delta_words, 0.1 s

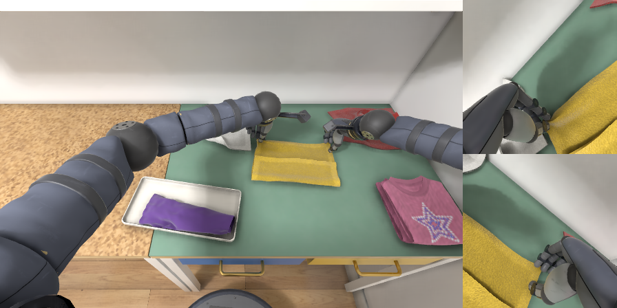R 331 574 490, -2 100 0, 0 0 100, 24, tips 15 27 124, 21 67 126, 4 66 126, -12 67 122, -27 68 110. L 100 557 509, -6 100 -7, -14 -8 -99, 0, tips 16 -38 125, 24 -50 126, 4 -48 125, -12 -47 121, -28 -49 109. Base. Head 5 52. Camera 1402, 0 79 62, 100 0 0

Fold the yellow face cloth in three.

R left 1 down 5 open 1t500500501i500500500m500500500r500500500l500500500 L right 0 tipaway 0t501478491i496513494m500505497r500500500l500500500 B500500500
